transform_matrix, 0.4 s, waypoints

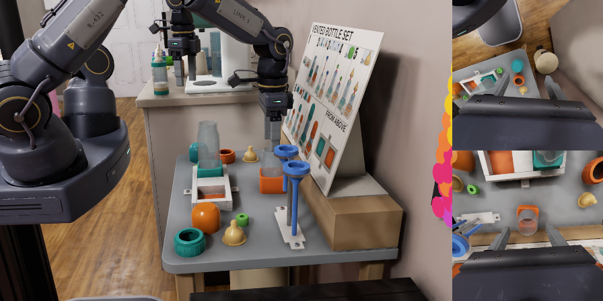R 546 -23 128, 0 0 -100, -6 100 0, 76. L 326 243 232, 0 0 -100, 34 94 0, 75. Base. Camera 440 -873 432, 0 93 -36, 100 -1 -3
right matrix: -0.998 -0.058 -0.003 0.546 -0.058 0.998 -0.003 -0.023 0.003 -0.003 -1.000 0.128; gripper: 0.076
left matrix: -0.939 0.344 -0.003 0.326 0.344 0.939 0.000 0.243 0.003 -0.001 -1.000 0.232; gripper: 0.075
base: 0.000 0.000 0.000

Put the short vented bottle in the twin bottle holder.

right matrix: -0.998 -0.058 0.001 0.548 -0.058 0.998 -0.004 -0.023 -0.001 -0.004 -1.000 0.093
left matrix: -0.939 0.344 -0.004 0.326 0.344 0.939 -0.001 0.243 0.003 -0.002 -1.000 0.232
